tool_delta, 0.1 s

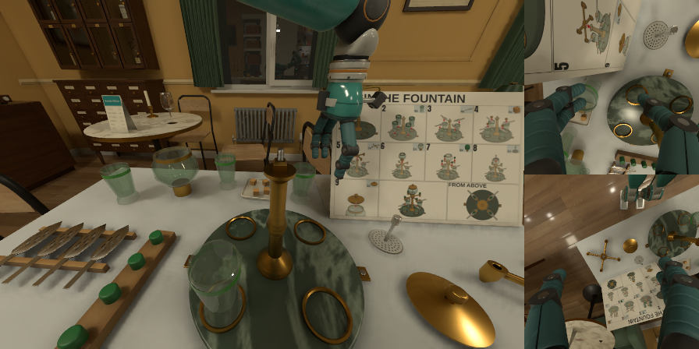R 343 -158 17, 0 100 0, -91 0 42, 126, tips 0 -75 146, 12 74 147, -12 74 147. L 141 158 334, 0 100 0, 11 0 -99, 74, tips 0 46 146, 12 -45 147, -12 -45 147. Base. Head 25 30. Camera 301, 0 50 87, 100 0 0

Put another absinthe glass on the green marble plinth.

L498497499500500503501t500500500i500501500m500501500 B500500500
